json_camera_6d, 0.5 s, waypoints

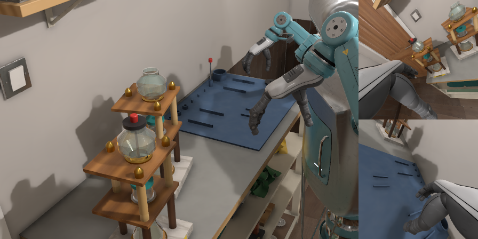R 331 -211 1829, 5 87 49, -99 12 -12, 70, tips 15 4 125, 24 89 126, 6 89 125. L 217 10 920, 6 86 50, 99 -9 4, 96, tips 15 12 123, 21 -106 124, 4 -106 125. Base. Camera 878, -6 -87 -50
{"right": {"position": [0.331, -0.211, 1.829], "rotation": [0.163, 0.482, -0.861, -0.985, 0.121, -0.119], "gripper": 0.070, "thumb": [0.015, 0.004, 0.125], "index": [0.024, 0.089, 0.126], "middle": [0.006, 0.089, 0.125]}, "left": {"position": [0.217, 0.010, 0.920], "rotation": [-0.083, -0.494, 0.866, 0.995, -0.091, 0.044], "gripper": 0.096, "thumb": [0.015, 0.012, 0.123], "index": [0.021, -0.106, 0.124], "middle": [0.004, -0.106, 0.125]}, "base": [0.000, 0.000, 0.000]}

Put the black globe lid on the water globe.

{"right": {"position": [0.413, -0.204, 1.955], "rotation": [0.327, 0.452, -0.830, -0.944, 0.203, -0.261], "gripper": 0.069, "thumb": [0.015, 0.005, 0.125], "index": [0.024, 0.089, 0.125], "middle": [0.006, 0.089, 0.125]}, "left": {"position": [0.217, 0.010, 0.920], "rotation": [-0.083, -0.493, 0.866, 0.995, -0.092, 0.043], "gripper": 0.096, "thumb": [0.015, 0.012, 0.123], "index": [0.021, -0.106, 0.124], "middle": [0.004, -0.106, 0.125]}, "base": [0.000, 0.000, 0.000]}
